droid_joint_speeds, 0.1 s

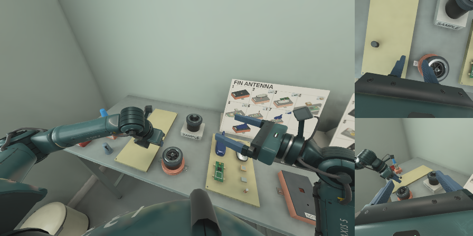R joints 5 22 3 144 -114 69 -17, 390 -103 265, 58 79 -19, 81 -59 1, 110. L joints 57 49 -65 131 -128 91 61, 412 157 113, 39 -8 -92, -19 -98 0, 44. Torso joints 441. Base. Camera 113 14 518, 75 12 -65, 16 -99 0

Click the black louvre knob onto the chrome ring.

[0.00, 0.00, 0.00, 0.00, 0.00, 0.00, 0.00, 0.00, -0.23, 0.61, 0.14, -0.20, 0.10, -0.55, -0.45, 0.60, 0.000, 0.000, 0.000, 0.00]
